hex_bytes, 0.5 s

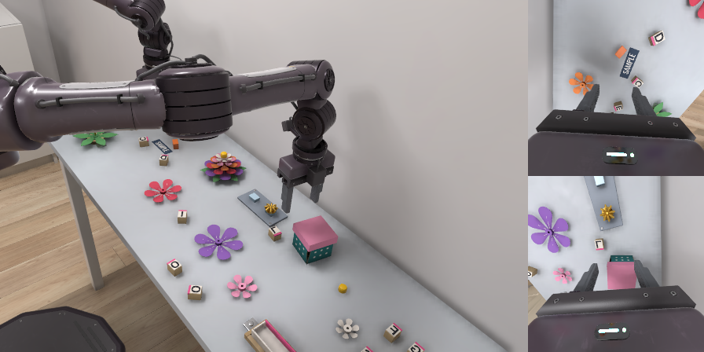R 126 620 723, 0 100 0, 86 0 52, 66. L -250 625 1108, 0 100 0, -60 0 -80, 60. Base. Camera 733, 4 61 79, 100 -7 0

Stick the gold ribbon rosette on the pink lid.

BFF7739AF8007F065B8C68007FB803800800800755800800800
